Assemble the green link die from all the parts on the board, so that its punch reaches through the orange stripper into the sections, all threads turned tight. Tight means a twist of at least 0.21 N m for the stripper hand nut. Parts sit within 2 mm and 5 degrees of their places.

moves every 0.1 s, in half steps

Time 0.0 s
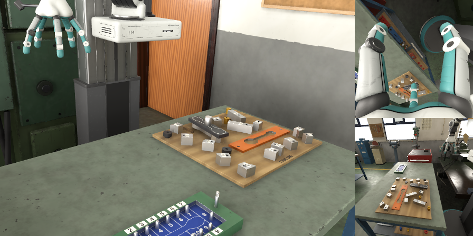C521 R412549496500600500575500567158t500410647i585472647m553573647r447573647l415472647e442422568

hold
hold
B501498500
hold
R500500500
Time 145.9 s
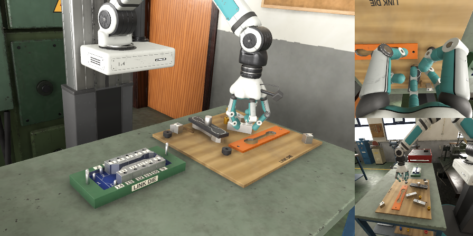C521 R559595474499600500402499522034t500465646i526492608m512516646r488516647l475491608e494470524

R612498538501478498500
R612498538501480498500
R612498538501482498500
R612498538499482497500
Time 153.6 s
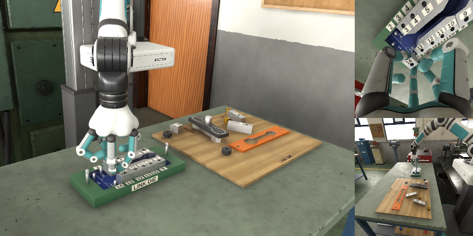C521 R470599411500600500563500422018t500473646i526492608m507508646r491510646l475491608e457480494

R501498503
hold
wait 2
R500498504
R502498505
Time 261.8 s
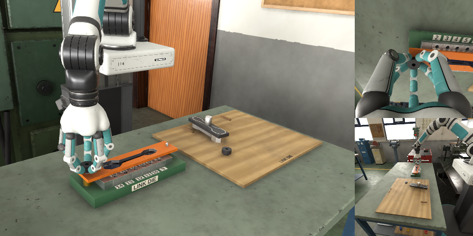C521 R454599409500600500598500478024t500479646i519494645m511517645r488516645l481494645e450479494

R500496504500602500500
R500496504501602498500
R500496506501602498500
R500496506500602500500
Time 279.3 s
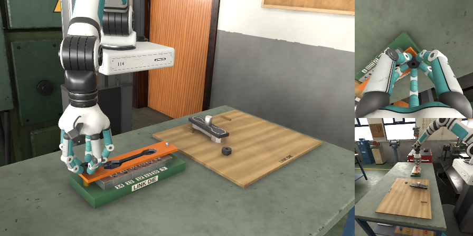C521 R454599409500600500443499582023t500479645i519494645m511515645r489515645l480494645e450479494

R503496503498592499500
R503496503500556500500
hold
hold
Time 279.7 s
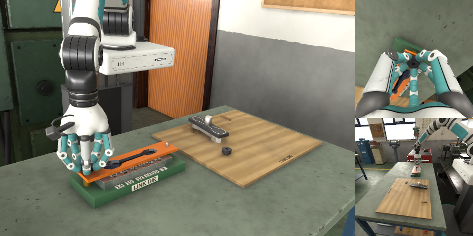C521 R454599410500600500475500597023t500479645i519494645m511515645r489515645l480493645e450479494

Rm492494495r505493495l512500494
Rt500504498i494501497m496497498r503496498l506499497
R504496502500496500500t500499500i500500501m500499500r500500501l500499500
R504496502500494500500i501500500m500501500r500501500
R502496501498484499500t500499500m500501500r500501500l499500500
R501498503498450499500t500499500i500499499m500501499r499501499l499500500
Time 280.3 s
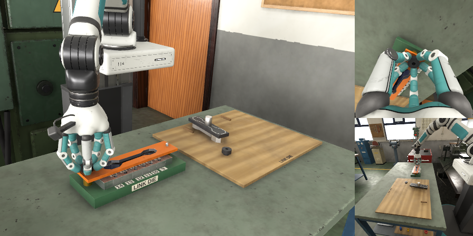C521 R454599409500600500469500595026t500477646i522494646m512517646r488516646l479493645e450479494

R501498503500414500500t500498500i500498499m501501499r499501499l498499500
R501498503500398500500t500497500i502498499m502502499r498502499l497499500
R499498502500396500500l498499500
R499498502500396500500t500499500
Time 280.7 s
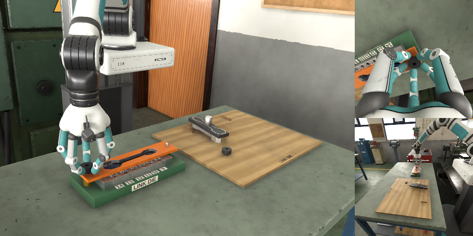C521 R455599409500600500414500551032t500474646i523492645m514519645r487518644l477492645e450479494

R499498502500396500500m501500500r499501501
R501498503500396500500t500499500i502500501m502502501r499503501l498500500
R498498504500396500500m502503502r498503502l498500501
R498496504500396500500t500499501
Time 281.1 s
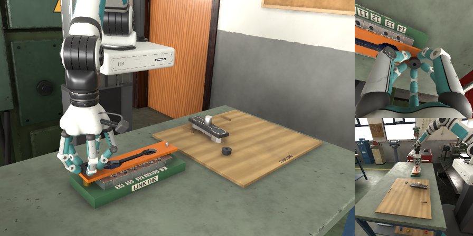C521 R455599410500600500403500475035t500474646i525492646m515520646r485520645l476492645e450479494

R499496502500398500500t500499501i501499501r499502501l498499501
R501498503500398500500
R501498503502396501500t500499500m501501500r499501500
R499498502502396501500i501500500
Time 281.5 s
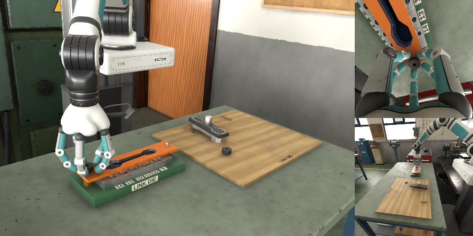C521 R455599410500600500450500414038t500473647i526491647m516522647r484522646l474491646e450479494

R499498502500396500500
R499498502500396500500
R499498502500396500500
R501498503501396498500
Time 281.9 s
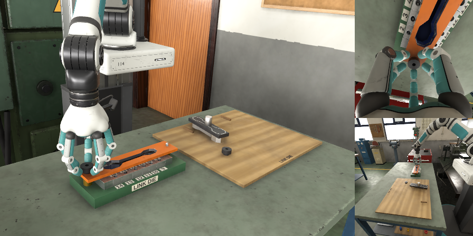C521 R454599409500600500527500404040t500472646i527491646m517522646r484522646l474491646e450479494

R501498503500396500500
R499498502500396500500
R499498502500396500500
R499498502500398500500
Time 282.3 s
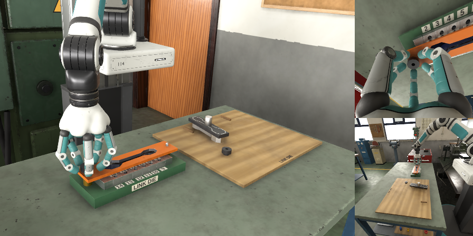C521 R455599409500600500588500452040t500472646i527491646m517522646r483522646l474491646e450479494

R499498502500398500500
R499498502500396500500
R500498504500396500500
R500496504500396500500
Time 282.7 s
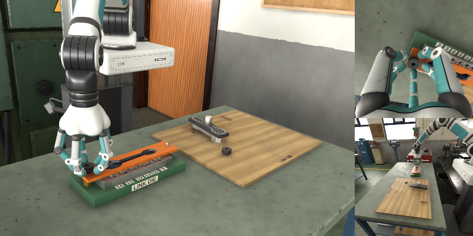C521 R454599410500600500596500528040t500472646i527491646m517522646r483522646l474491646e450479494

R499496502500396500500
R499498502500396500500
R499498502501396498500
R499498502501398498500
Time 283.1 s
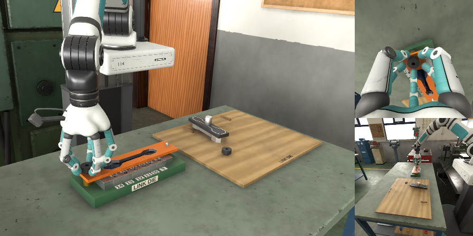C521 R455599410500600501547499588040t500472646i527491646m517522646r483522646l474491646e450479494

R499498502498424499500
R501498503498466499500
hold
hold
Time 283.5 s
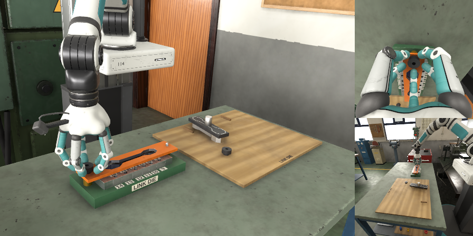C521 R455599409500600500514500599040t500472646i527491646m517522646r483522646l474491646e450479494

hold
Rt500504500i497501500m498497500r502497500l503501500
R499498502500502500500t500505500i496501500m497496500r503496500l504502500
R499498502500506500500t500505500i496501500l504502500
R498498504500514500500t500505500i495501500m497496500r503496500l505502500
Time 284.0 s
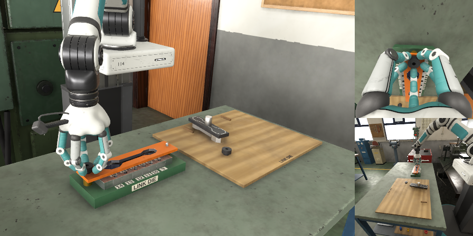C521 R455599409500600500518500598031t500477647i523492647m514519647r486519646l477493647e450479494

R498498504500548500500i495502500m497497500l504501500
R499498502500584500500t500503498i496501498m497497498r502497498l504501498
R501498503500600500500t500506496i492503495m495493495r505493495l508502495
R500498504499602502500t500509494i487505492m492489492r508489492l513503492
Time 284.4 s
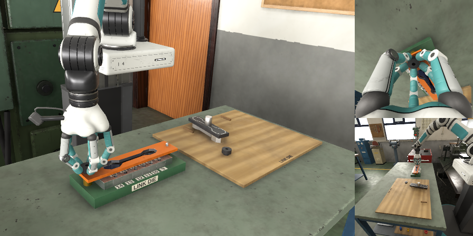C521 R454600409500600500572500569024t500479646i520493645m512516645r488516645l480494646e449479494

R500496504499602502500i488504493m493491494r507491494
R500494504500602500500t500508496i489504494
R498494504500602500500
R498494504500602500500
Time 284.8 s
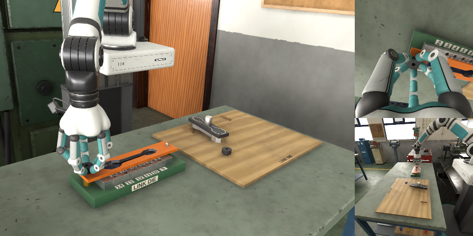C521 R455600409500600500600500499023t500480645i519494645m511515645r488515645l480495645e450479494

R500494504500602500500l513501494
R500494504500602500500
R500494504500602500500
R500494504500602500500
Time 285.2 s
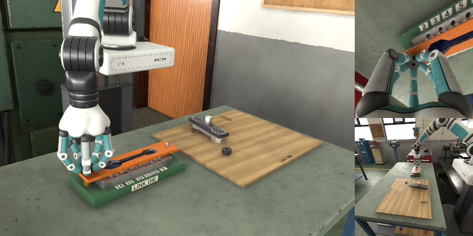C521 R454600409500600500570500429023t500480645i519494645m511515645r488515645l480495645e450479494

R500494506500602500500
R500494506500602500500
R500496506500602500500i489502495
R500496504500602500500
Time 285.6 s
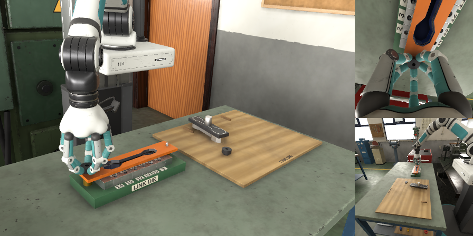C521 R454600409500600500500500400023t500480645i519494645m511516645r489516645l481495645e450479494

R500494504500602500500
R502494505500602500500
R502496505500602500500
R502496505500602500500t500507497i489502494l513500494
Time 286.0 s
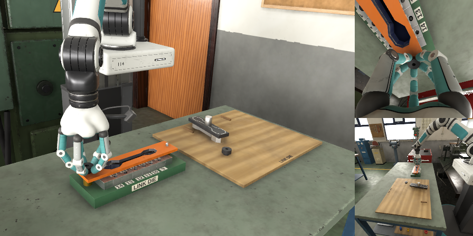C521 R454600409499600500430500429023t500480645i519494645m512516645r489516645l481495645e450479494

R502494505500602500500
R502496505500602500500
R502496505500602500500m492492494l513499493
R502494505498602499500
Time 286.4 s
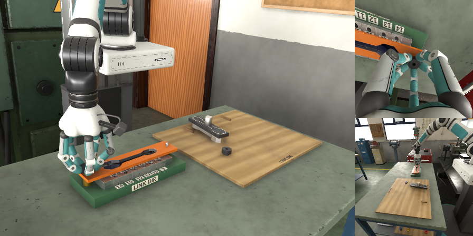C521 R454600409499600500400499499023t500480645i520494645m512516645r489516645l481495645e450480494

R502496505498602499500
R503496503500602500500
R503494503500604500500
R503494503500602500500
